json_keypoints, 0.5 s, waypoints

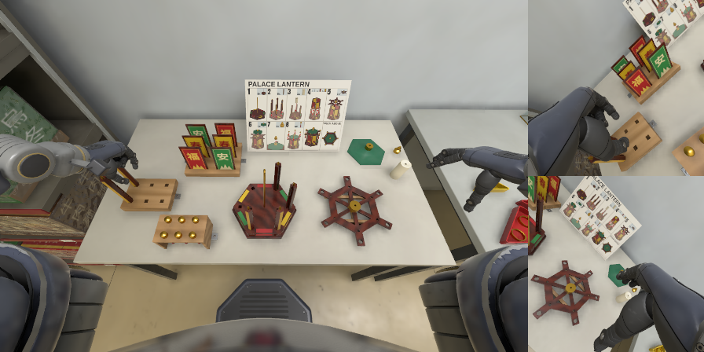R 346 -431 336, 0 1 -100, 97 26 1, 96, tips 15 -12 123, 21 106 124, 4 106 125, -13 107 122, -28 104 102. L 419 370 275, 0 1 -100, -98 17 0, 20, tips 15 -23 124, 16 -71 126, 7 -43 74, -10 -41 66, -22 -39 59. Base. Head 0 57. Camera 102 0 753, 54 0 -84, 0 -100 0
{"right": {"points": [345.5, -432.6, 456.1, 289.9, -445.9, 335.6, 402.1, -416.2, 336.5], "thumb": [15.0, -12.1, 123.1], "index": [21.1, 105.7, 124.2], "middle": [4.0, 106.3, 125.3], "ring": [-12.5, 106.7, 121.6], "little": [-28.1, 104.4, 102.2]}, "left": {"points": [418.4, 369.0, 394.7, 399.4, 373.1, 274.6, 438.4, 366.3, 274.7], "thumb": [15.2, -22.6, 124.2], "index": [15.6, -70.9, 125.8], "middle": [6.6, -43.5, 73.9], "ring": [-9.7, -40.5, 66.3], "little": [-21.5, -39.3, 59.3]}, "base": [0.0, 0.0, 0.000], "head": [0.001, 1.001]}

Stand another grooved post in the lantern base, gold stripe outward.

{"right": {"points": [345.3, -432.2, 456.2, 289.7, -445.6, 335.8, 401.9, -415.9, 336.7]}, "left": {"points": [445.1, 484.1, 378.2, 425.3, 486.2, 258.2, 464.9, 484.1, 258.2], "thumb": [15.6, -22.8, 124.2], "index": [16.0, -70.7, 125.8], "middle": [6.6, -43.5, 74.0], "ring": [-9.7, -40.6, 66.4], "little": [-21.3, -39.3, 59.0]}, "head": [0.003, 0.998]}
